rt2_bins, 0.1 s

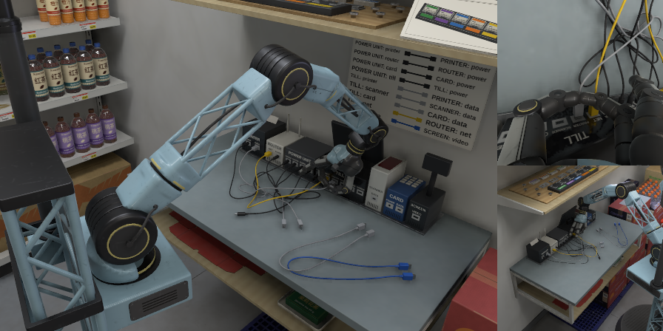R 805 128 47, -20 36 -91, -26 88 40, 0, tips 0 -12 159, 30 95 176, 0 7 161, -30 95 176. Base. Camera -126 -818 851, 47 73 -49, 85 -53 2

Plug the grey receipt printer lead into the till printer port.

0 129 128 128 127 127 129 255 128 128 128 128 128 128 128 128 128 128 128 128 128 128 128
